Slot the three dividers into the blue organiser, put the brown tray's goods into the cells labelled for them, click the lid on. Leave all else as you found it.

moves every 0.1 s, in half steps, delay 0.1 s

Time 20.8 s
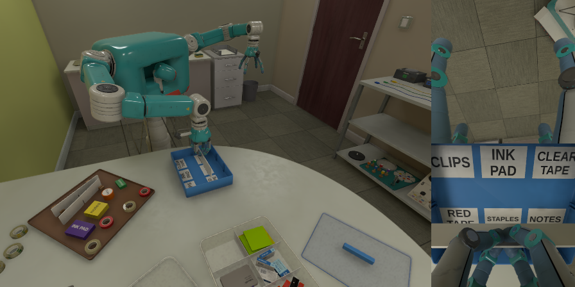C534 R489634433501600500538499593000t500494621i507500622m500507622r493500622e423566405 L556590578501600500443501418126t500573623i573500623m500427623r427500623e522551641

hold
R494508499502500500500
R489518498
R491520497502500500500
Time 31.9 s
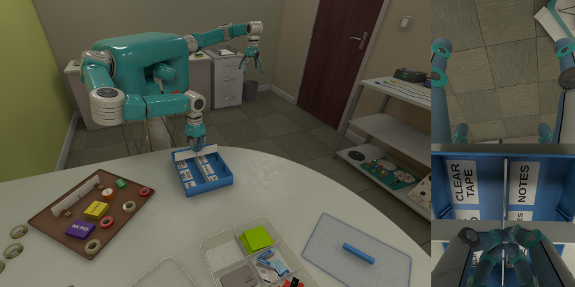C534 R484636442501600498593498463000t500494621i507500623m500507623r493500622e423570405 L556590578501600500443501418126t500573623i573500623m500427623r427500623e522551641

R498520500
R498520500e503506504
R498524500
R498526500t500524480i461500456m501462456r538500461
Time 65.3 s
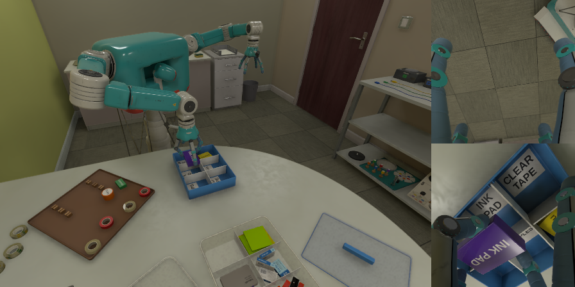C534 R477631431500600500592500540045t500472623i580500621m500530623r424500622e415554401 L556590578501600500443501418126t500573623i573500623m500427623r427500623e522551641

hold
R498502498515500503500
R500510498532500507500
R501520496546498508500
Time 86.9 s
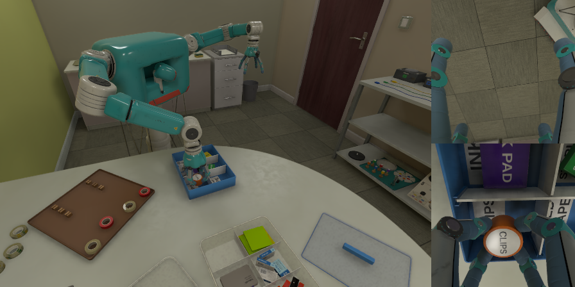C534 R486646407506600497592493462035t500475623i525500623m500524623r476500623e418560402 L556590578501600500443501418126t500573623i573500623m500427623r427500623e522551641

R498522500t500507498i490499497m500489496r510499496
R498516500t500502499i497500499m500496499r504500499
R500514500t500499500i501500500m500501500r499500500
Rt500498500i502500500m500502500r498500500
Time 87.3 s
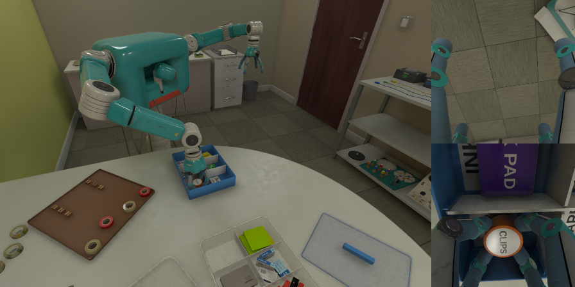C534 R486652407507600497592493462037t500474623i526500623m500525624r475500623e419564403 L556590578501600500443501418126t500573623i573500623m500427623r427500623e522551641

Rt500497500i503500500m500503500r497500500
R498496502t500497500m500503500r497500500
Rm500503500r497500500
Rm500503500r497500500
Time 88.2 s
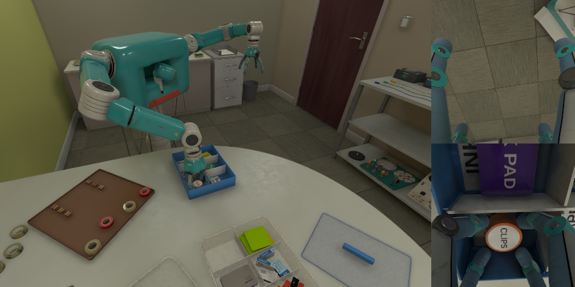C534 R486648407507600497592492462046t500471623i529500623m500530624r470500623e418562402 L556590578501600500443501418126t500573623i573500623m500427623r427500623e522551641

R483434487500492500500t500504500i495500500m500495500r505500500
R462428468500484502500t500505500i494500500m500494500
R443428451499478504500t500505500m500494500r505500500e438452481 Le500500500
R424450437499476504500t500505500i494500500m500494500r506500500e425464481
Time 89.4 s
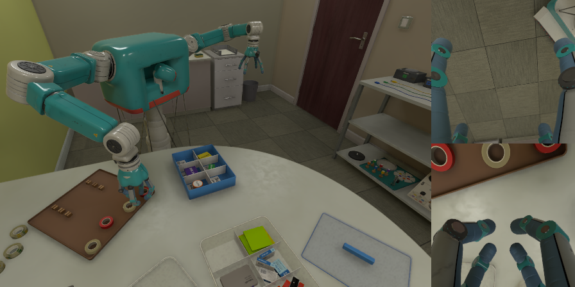C534 R439631367502600499600498508027t500480623i520500623m500520623r480500623e377549396 L556590578501600500443501418126t500573623i573500623m500427623r427500623e522551641

R407510423501474504500
R412518428501476504500
R421524435500478502500
R440522450500482502500
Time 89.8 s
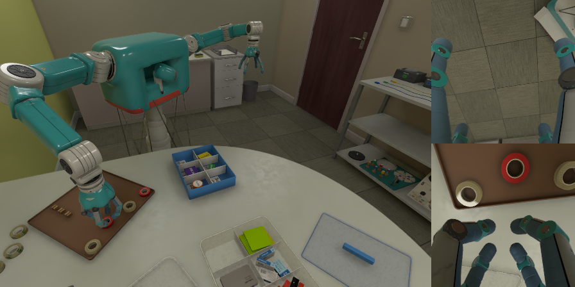C534 R422634353500600500597500523027t500480623i520500623m500520623r480500623e372551397 L556590578501600500443501418126t500573623i573500623m500427623r427500623e522551641

R459516467500488500500e502506500
R481508485498494500500e504504497
Re500500500
hold
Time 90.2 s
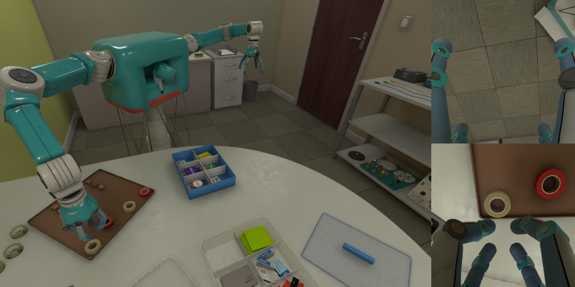C534 R415637347500600499595500531027t500480623i520500623m500520623r480500623e372553397 L556590579501600500443501418126t500573623i573500623m500427623r427500623e522551641

hold
hold
hold
R500498502
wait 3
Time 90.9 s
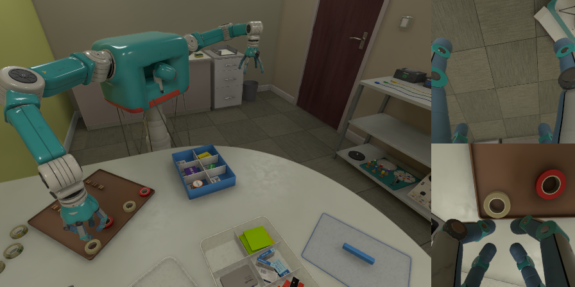C534 R415637347500600499595500531027t500480623i520500623m500520623r480500623e372553397 L556590578501600500443501418126t500573623i573500623m500427623r427500623e522551641

R490514510
R477532520
R471546521
R473552521
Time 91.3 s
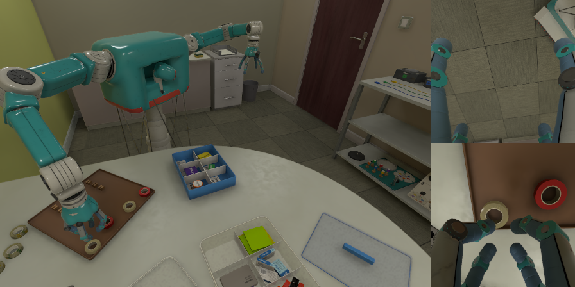C534 R411644350500600499595500531027t500480623i520500623m500520623r480500623e369554397 L556590579501600500443501418126t500573623i573500623m500427623r427500623e522551641

R484550515
R495540505t500504500i495500500m500495500r504500500
R500530500t500505500i494500500m500494500r505500500
R498520500t500505500r505500500
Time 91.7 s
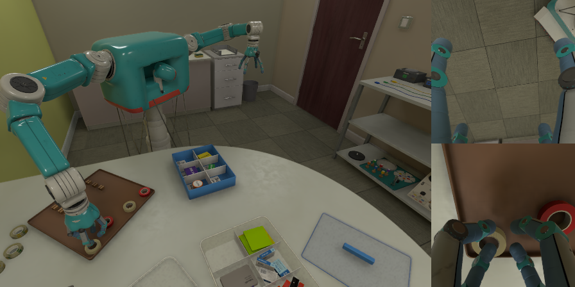C534 R409653352500600499595500531022t500482623i517500624m500517624r482500623e370559397 L556590578501600500443501418126t500573623i573500623m500427623r427500623e522551641

Rt500505500i494500500m500494500r505500500
R498500500t500505500i494500500m500494500r499500500
Rt500505500i494500500m500498500r499500500
Rt500505500i493500499m500499499
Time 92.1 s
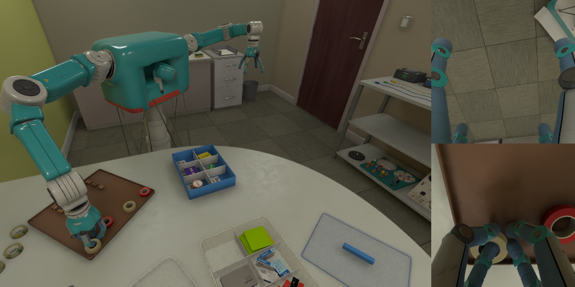C534 R409655352500600499595500531012t500487623i511500624m500513624r483500624e370560397 L556590579501600500443501418126t500573623i573500623m500427623r427500623e522551641

Rt500502500i493500499m500500499
Rt500499499i494500499
R500494500t500503498i497500498m500494498r505500498
R500488500t500507497i493500495m500489495r510500496
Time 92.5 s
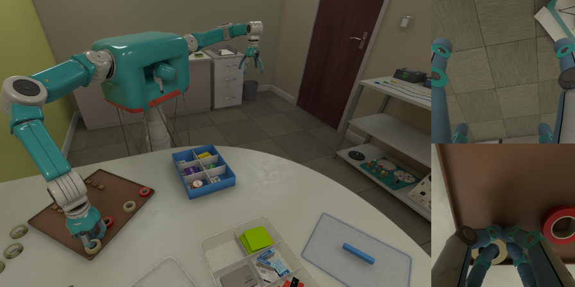C534 R409654352500600499595500531011t500489623i505500623m500513624r483500623e370559397 L556590578501600500443501418126t500573623i573500623m500427623r427500623e522551641

R500472502500502500500t500507498i495500496m500490496r509500496
R503454506t500506497i494500496m500491495r509500496
R511432516500506500500t500507496m500490495r510500495
R520412531500514500500
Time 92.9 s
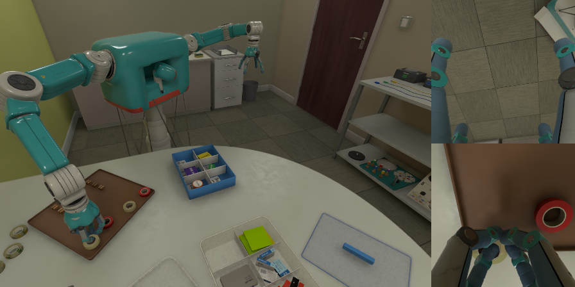C534 R410648352500600499596500529007t500490623i503500621m500511623r484500623e368556397 L556590578501600500443501418126t500573623i573500623m500427623r427500623e522551641

R534410555502520500500i494500496
R551430580502522500500e486456511
R562458599500522500500t500507496i493500496m500489494r511500495
R568480610500522500500
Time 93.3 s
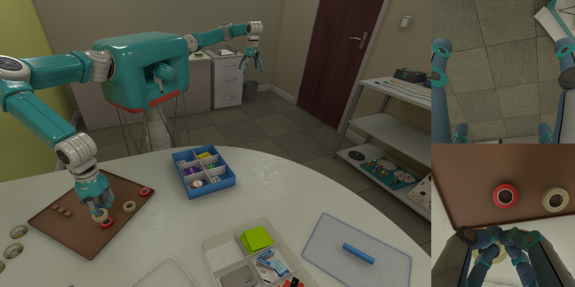C534 R421631369500600499599500514007t500491623i503500621m500511623r485500623e364545400 L556590578501600500443501418126t500573623i573500623m500427623r427500623e522551641

R569494614502524500500t500508496
R571498611502524500500i493500496
R571498611502522500500e549506487
R571498611500522500500m500488494r512500494e561506487
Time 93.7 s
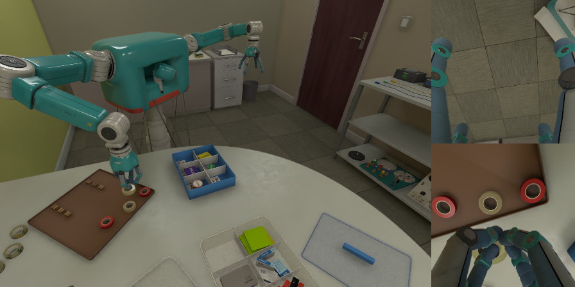C534 R434631390500600500600500499007t500491623i502500621m500511623r485500623e368545399 L556590578501600500443501418126t500573623i573500623m500427623r427500623e522551641

R571498611500522500500i493500495e573506489
R571498613502522500500t500509495i492500495
R571498611502522500500r513500494
R571498611500524498500
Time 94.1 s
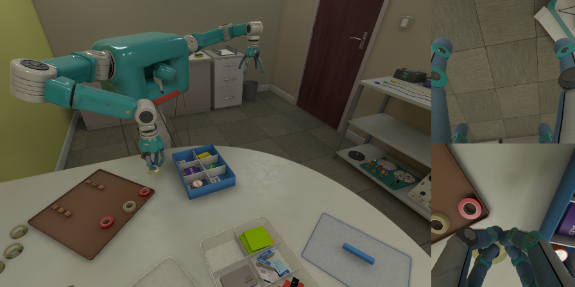C534 R452631417500600500598500481007t500491623i502500620m500511623r485500623e389548396 L556590578501600500443501418126t500573623i573500623m500427623r427500623e522551641

R568504610500524498500
R566508606502522500500
R555510590502518500500e596518523
R540508562500512500500e569514522
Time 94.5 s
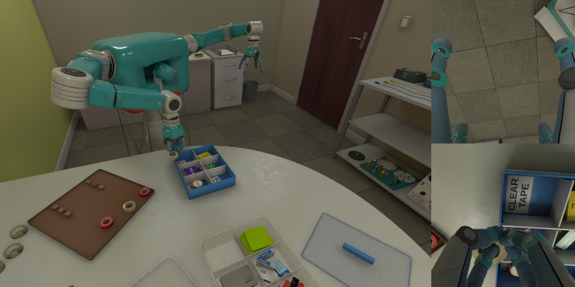C534 R466633439500600500594500466007t500491623i502500620m500511623r485500623e411553399 L556590578501600500443501418126t500573623i573500623m500427623r427500623e522551641

R521506537500508500500e539510513
R507502515
hold
hold
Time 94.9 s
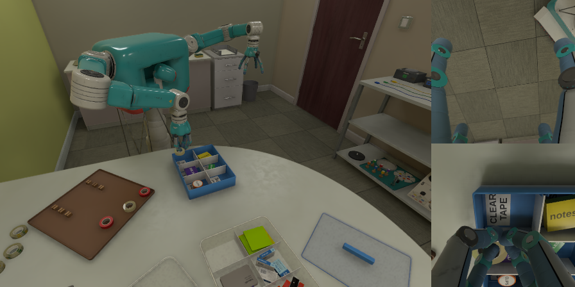C534 R469634444500600500593500463007t500491623i502500620m500511623r485500623e416555401 L556590578501600500443501418126t500573623i573500623m500427623r427500623e522551641

hold
hold
hold
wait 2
R498514500 Le500492500
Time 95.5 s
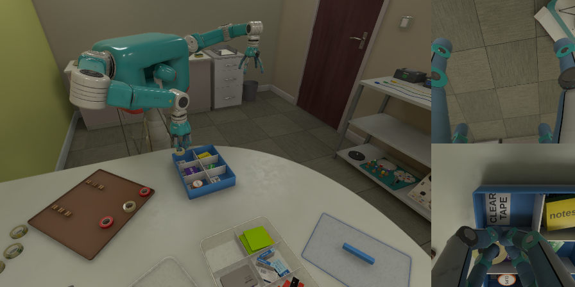C534 R469634444500600500593500463007t500491623i502500620m500511623r485500623e416555401 L556590578501600500443501418126t500573623i573500623m500427623r427500623e522551641

R500532500
R500542500
R498548500498500500500
R498544500
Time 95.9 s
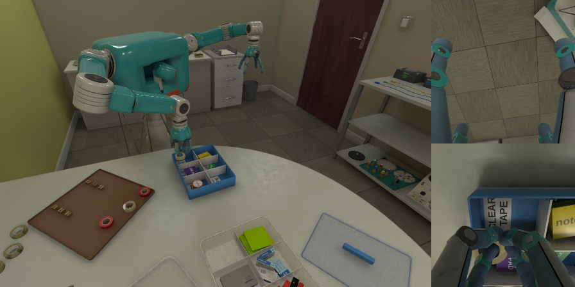C534 R469642444500600500593500463007t500491623i502500620m500511623r485500623e417559402 L556590578501600500443501418126t500573623i573500623m500427623r427500623e522550642

R498540500
R498536500
R498532500
R500526500
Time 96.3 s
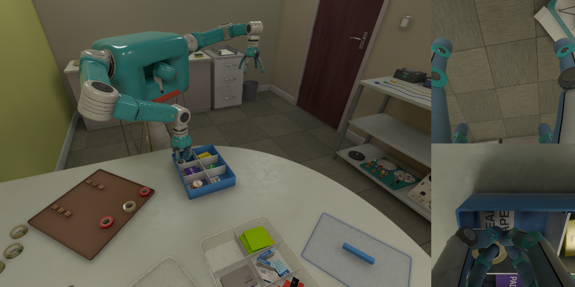C534 R468651444500600500593500463007t500491623i502500620m500511623r485500623e418565403 L556590578501600500443501418126t500573623i573500623m500427623r427500623e522550642

R500518502t500507496i494500496m500491495r509499495
R498514500t500502499i498500499m500497499r503500499
R498512500t500499500i501500500m500501500r499500500
R500506500t500498500i502500500m500502500r498500500
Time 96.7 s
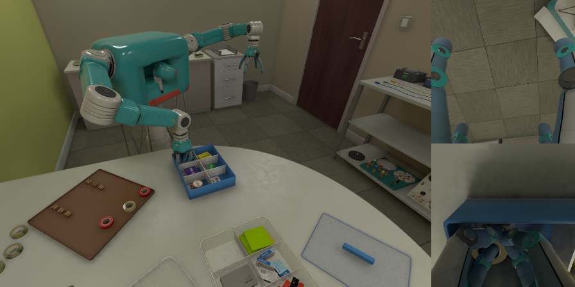C534 R469655444500600500593500463008t500490623i503500621m500512623r484500623e419568403 L556590578501600500443501418126t500573623i573500623m500427623r427500623e522550642

Rt500497500i503500500m500503500r497500500
Rt500496500i504500500m500505500r496500500
Rt500495500i510500501m500505500r495500500
Rt500496500i511500502r495500500
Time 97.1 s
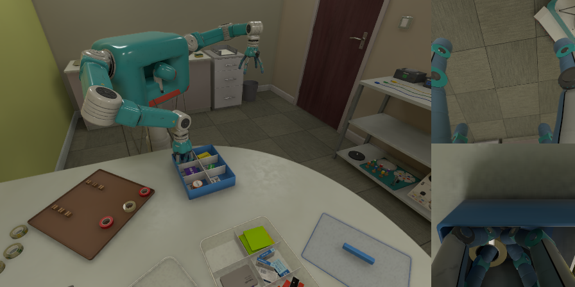C534 R469656444500600500593500463016t500486623i507500621m500515623r481500623e419568403 L556590578501600500443501418126t500573623i573500623m500427623r427500623e522550642

Rt500497500m500502500r495500500
Rt500497500
Ri503500501r496500500
R498492500
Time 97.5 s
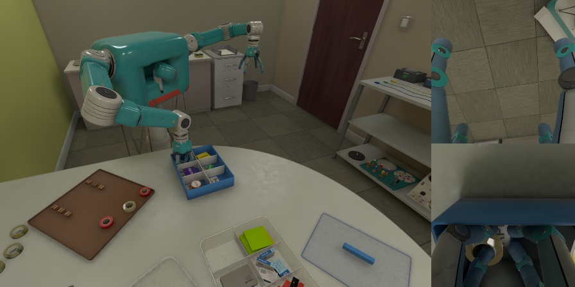C534 R469655444500600500593500463021t500483623i516500623m500517623r477500623e419568403 L556590578501600500443501418126t500573623i573500623m500427623r427500623e522550642

R498474500r503500500
R498456500e497466494
R500442500i501500500
R495434493500498500500t500498500i504500500m500503500
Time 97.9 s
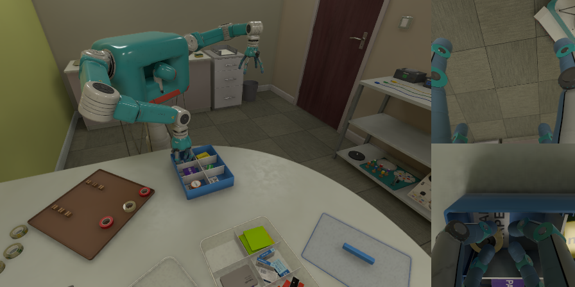C534 R468648444500600500593500463022t500482623i517500623m500517623r479500623e418562402 L556590578501600500443501418126t500573623i573500623m500427623r427500623e522550641

R481424473500496500500
R465422451500494500500
R450438428500494500500
R439460407500494500500
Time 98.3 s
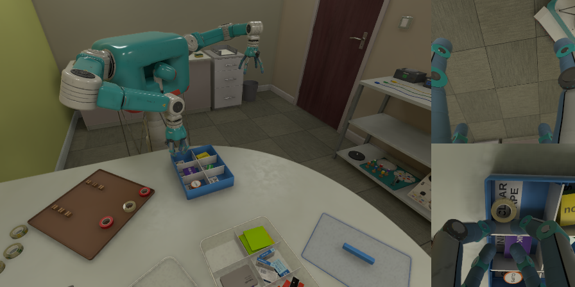C534 R462633434500600499594499466026t500480623i520500623m500520623r480500623e405552398 L556590579501600500443501418126t500573623i573500623m500427623r427500623e522550641

R431480399500494500500
R429492397500492500500
R429498397500492500500e411480502
R431500397500492502500
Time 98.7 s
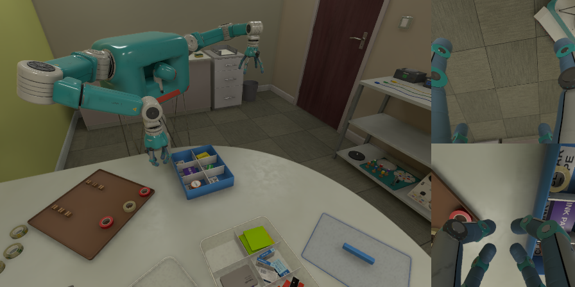C534 R447631411500600500596500471027t500480623i520500623m500520623r480500623e383547396 L556590578501600500443501418126t500573623i573500623m500427623r427500623e522550641

R431502397500492500500
R431508399498494500500
R434516402498494500500
R442522415500494500500
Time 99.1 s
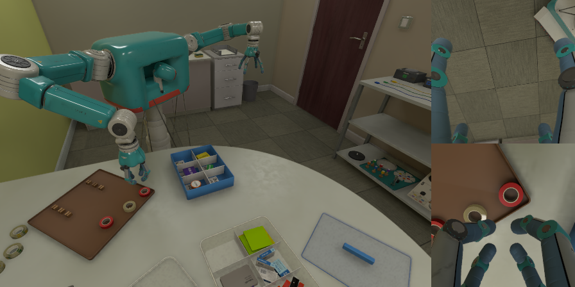C534 R434632392500600500597500475027t500480623i520500623m500520623r480500623e371545398 L556590578501600500443501418126t500573623i573500623m500427623r427500623e522550642

R458520436500494500500
R473514460
R487506482
hold
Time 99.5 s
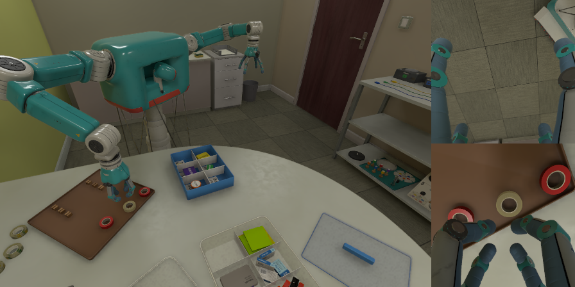C534 R426637380500600500598500479027t500480623i520500623m500520623r480500623e366547399 L556590578501600500443501418126t500573623i573500623m500427623r427500623e522550642

hold
hold
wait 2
R501496504
hold
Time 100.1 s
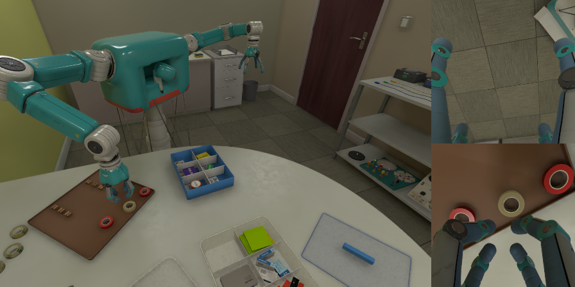C534 R426636380500600500598500479027t500480623i520500623m500520623r480500623e366546399 L556590579501600500443501418126t500573623i573500623m500427623r427500623e522550641

hold
R493512507
R486526515
R482540522
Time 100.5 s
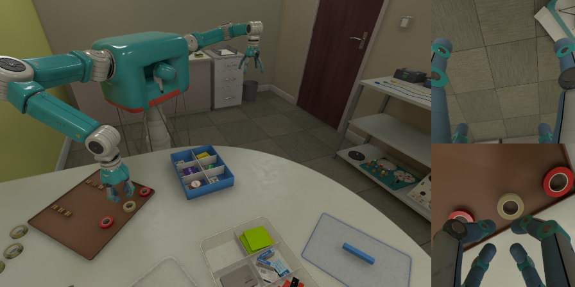C534 R425639381500600500598500479027t500480623i520500623m500520623r480500623e366547399 L556590578501600500443501418126t500573623i573500623m500427623r427500623e522550642

R478546524e502510498
R483548519e508512497
R490546512
R495536505
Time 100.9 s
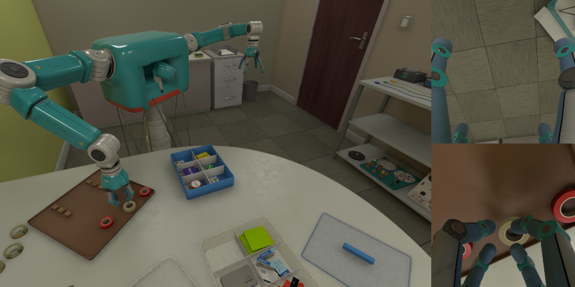C534 R421650385500600500598500479027t500480623i520500623m500520623r480500623e367550398 L556590579501600500443501418126t500573623i573500623m500427623r427500623e522550642

R498524500t500503500i496500500m500496500r503500500
R498518500t500504500i495500500m500495500r504500500
R498514502t500504500r504500500
Rt500504500i495500500m500495500r504500500
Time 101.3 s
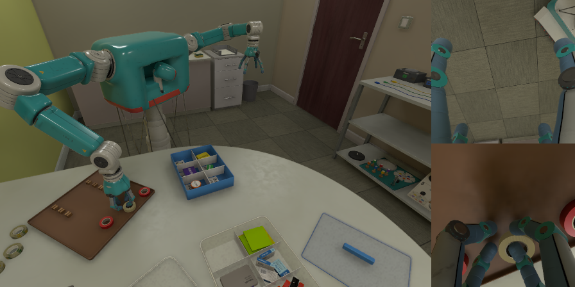C534 R421655386500600500598500479020t500483623i517500623m500517623r483500623e368553397 L556590578501600500443501418126t500573623i573500623m500427623r427500623e522550642

R498502500t500504500i495500500m500495500r504500500
Rt500504500i495500500m500495500r504500500
Rt500504500i497500500m500499500r499500500
Rt500504501i500500499r499500500
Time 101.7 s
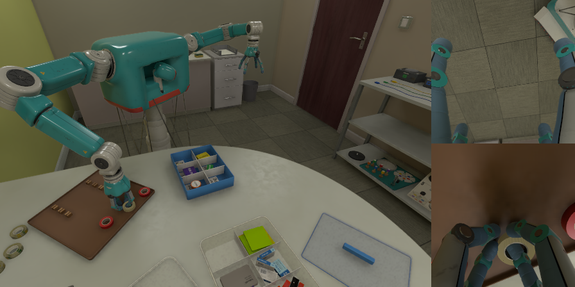C534 R421655386500600500598500479013t500487623i514500624m500514624r485500623e369553397 L556590579501600500443501418126t500573623i573500623m500427623r427500623e522550642

R500492500t500504500i500500499m500500499
R500486500t500505500
R500470502500498500500t500506500
R503452504500494500500
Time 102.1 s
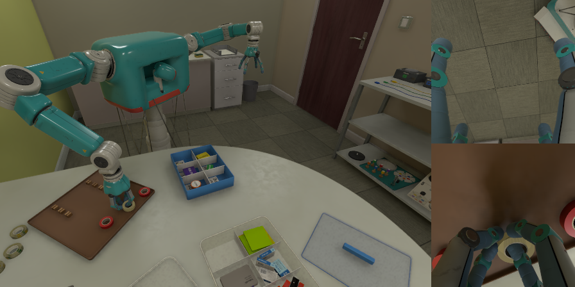C534 R421652386500600500598500479008t500493623i514500623m500515624r483500623e367552398 L556590578501600500443501418126t500573623i573500623m500427623r427500623e522550642

R513430514500482500500t500501499i498500499m500497499r503500499
R523416528500468500500t500502497i493500497m500492496r508500497
R541416549500454500500t500506495i488500494m500487494r513500494
R559428571500446500500t500507495i487500493m500486492r513500493
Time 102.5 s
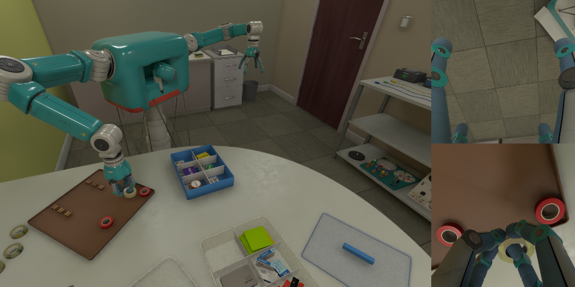C534 R425638390500600499600500496005t500495622i513500623m500514623r485500623e365547399 L556590578501600500443501418126t500573623i573500623m500427623r427500623e522550642

R574456584500444500500m500486493e553496488
R582484595500444500500t500505497i489500494r511500494e578504484
R585498599502446500500
R585502599502446500500
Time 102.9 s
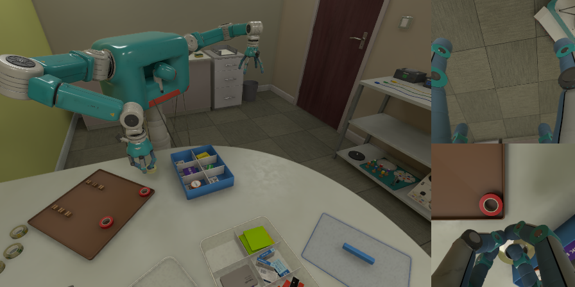C534 R443631411500600500591500541003t500497621i511500622m500514623r487500622e380546397 L556590578501600500443501418126t500573623i573500623m500427623r427500623e522550641

R585502601500446500500
R583502601500448500500
R580500595502450500500e615518518
R575500588502454500500e606514524
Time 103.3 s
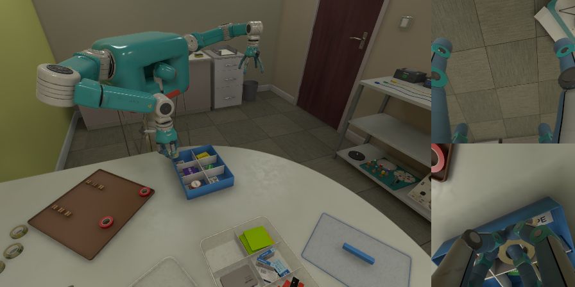C534 R462632432500600500568500574003t500497621i511500622m500514623r487500622e404551398 L556590578501600500443501418126t500573623i573500623m500427623r427500623e522550642

R559500571500462498500e584510526
R537502548500474498500
R521496525500486498500
R506498509
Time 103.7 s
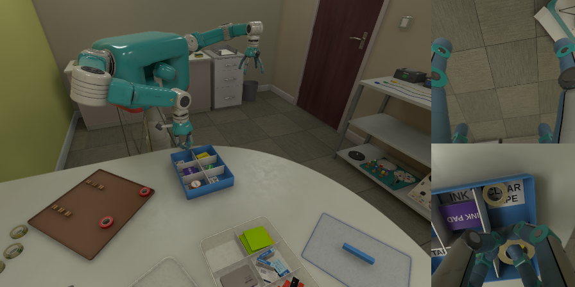C534 R471632443500600500551500586003t500497621i511500622m500514623r487500622e418553402 L556590578501600500443501418126t500573623i573500623m500427623r427500623e522550641

hold
hold
Rt500504498r510501495
hold
Ri489501495r510501495
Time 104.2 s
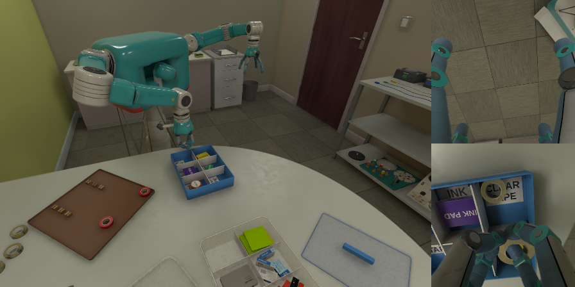C534 R471633444501600500551500586003t500497621i511500622m500514623r487500622e418553402 L556590578501600500443501418126t500573623i573500623m500427623r427500623e522550642

Ri489501495r510501495
R498496498i489501495r510501495
Ri490501495r511501495
R498498500i490501494m500486492r511501494
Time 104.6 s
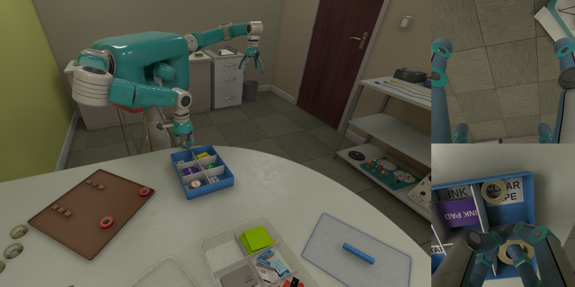C534 R471632443500600500551500586004t500497621i511500622m500514623r487500622e417553402 L556590578501600500443501418126t500573623i573500623m500427623r427500623e522550642

Ri490501494r511501494
R498502502498500502500i490501494r511501494
R496512501491500506500i490501495r511501495
R494526501482500511500i490501495m500486493r511501495
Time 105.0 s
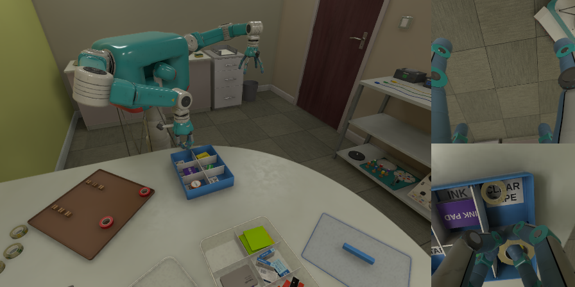C534 R471633444499600499551501586003t500497621i511500622m500514623r487500622e418553402 L556590578501600500443501418126t500573623i573500623m500427623r427500623e522550642

R492538499476498514500i490501495r511501495
R494542499478498512500i489501495r511501495
R494542501487500508500i489501494r511501494
R496540501494500503500t500503498i489502494r511502494
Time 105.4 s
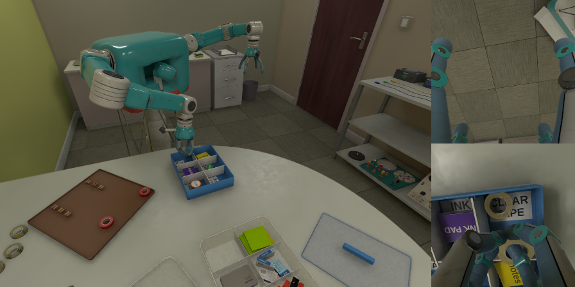C534 R470642443490598484549519585004t500497621i511500622m500514623r487500622e427557407 L556590578501600500443501418126t500573623i573500623m500427623r427500623e522550642

R498538500i490502494r511502494
R500534500i490502494r511502494
R498524502i490502494r511502494
R498516502t500502499i493501497m500490496r507501497
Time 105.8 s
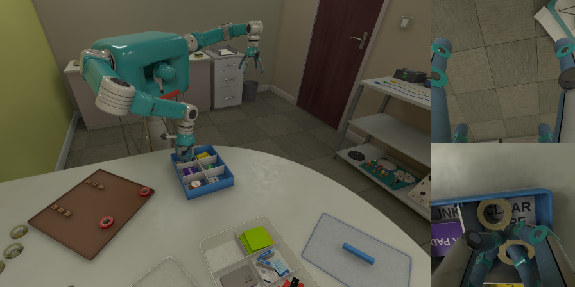C534 R469651443490598482549520585004t500497621i511500622m500514623r487500622e429563409 L556590578501600500443501418126t500573623i573500623m500427623r427500623e522550642

R498514500t500501500i498500499m500498499r502500499
R500512500t500499500i501500500m500501500r499500500
R500506500t500497500i502500500m500502500r498500500
Rt500496500i503500500m500503500r497500500
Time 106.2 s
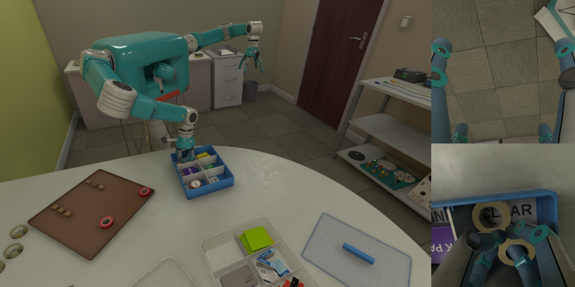C534 R470653443490598483549520585007t500496621i513500622m500516623r485500623e429565409 L556590578501600500443501418126t500573623i573500623m500427623r427500623e522550642

Rt500492501i505500500m500505500r495500500
Rt500488501i506500500m500505499r494500500
Rt500487502i503500501m500503500r497500501
Rt500491501
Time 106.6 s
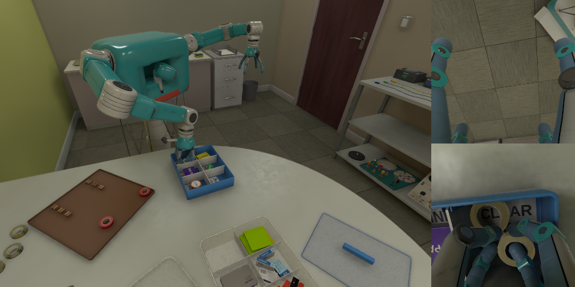C534 R469654443490598483549520585022t500484622i517500622m500520623r481500622e429565409 L556590578501600500443501418126t500573623i573500623m500427623r427500623e522550642

R498496500t500498501r499500501
R500480500
R500460500m500498500e499468496
R497444496500504500500m500497500r502500500
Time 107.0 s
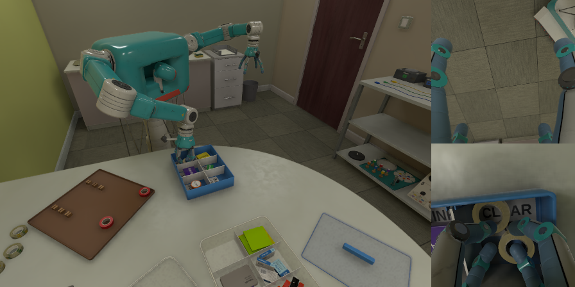C534 R470650443490598483549520585025t500482623i517500623m500520623r481500623e429562408 L556590578501600500443501418126t500573623i573500623m500427623r427500623e522550641

R492434491502508498500t500498500i503500500m500501500r499500500
R477426472503518493500m500501500
R460422446504532491500
R443440421506542491500t500499500
